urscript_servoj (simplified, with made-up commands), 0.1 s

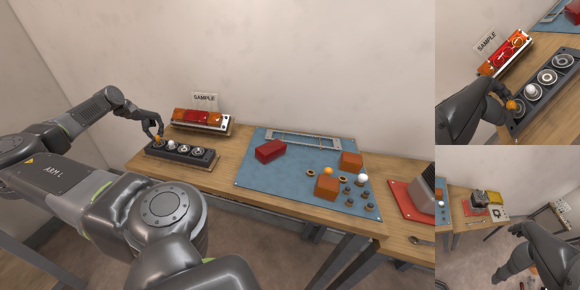R joints 122 26 -71 102 -95 107 -106, 431 -57 337, 0 0 -100, 100 0 0, 96, tips 15 -12 123, 21 106 124, 4 106 125, -13 107 122, -28 104 102. L joints 89 141 -87 80 117 -59 -34, 20 756 89, 3 -4 -100, -84 -54 0, 16, tips 14 -28 124, 24 -59 126, 6 -59 125, -10 -42 58, -21 -41 53. Torso joints 247. Base. Head 69 36. Camera 62 85 485, 25 76 -61, 93 -36 -7
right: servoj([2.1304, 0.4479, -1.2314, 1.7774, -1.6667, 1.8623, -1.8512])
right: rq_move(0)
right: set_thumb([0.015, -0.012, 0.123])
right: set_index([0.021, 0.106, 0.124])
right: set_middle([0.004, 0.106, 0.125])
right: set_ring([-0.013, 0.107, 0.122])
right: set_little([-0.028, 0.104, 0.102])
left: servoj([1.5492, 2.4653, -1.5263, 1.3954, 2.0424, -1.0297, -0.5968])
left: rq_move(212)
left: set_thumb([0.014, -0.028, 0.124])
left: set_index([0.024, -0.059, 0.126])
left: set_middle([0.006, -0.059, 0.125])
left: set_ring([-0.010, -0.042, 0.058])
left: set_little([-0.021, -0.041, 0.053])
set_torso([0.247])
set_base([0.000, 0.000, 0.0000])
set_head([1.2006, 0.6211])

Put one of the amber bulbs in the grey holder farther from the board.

left: servoj([1.5583, 2.4664, -1.5400, 1.3981, 2.0381, -1.0207, -0.6003])
left: rq_move(252)
left: set_thumb([0.015, -0.034, 0.123])
left: set_index([0.023, -0.054, 0.124])
left: set_middle([0.006, -0.057, 0.125])
left: set_little([-0.021, -0.041, 0.052])
set_base([0.000, 0.000, -0.0001])
